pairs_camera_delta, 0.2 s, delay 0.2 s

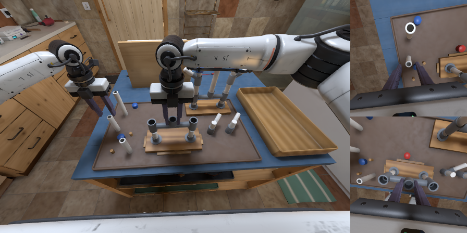R -9 19 470, 0 65 76, 100 -4 4, 34. L -313 -16 536, 0 64 76, 100 -4 3, 49. Base. Head -2 50. Camera 544, 0 -64 -77

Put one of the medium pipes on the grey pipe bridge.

R: position x=+1 y=+2 z=+2 rotation rx=+0.0 ry=+0.1 rz=-0.1 grip=-33 | L: position x=+0 y=+3 z=+4 rotation rx=+0.1 ry=-0.1 rz=+0.0
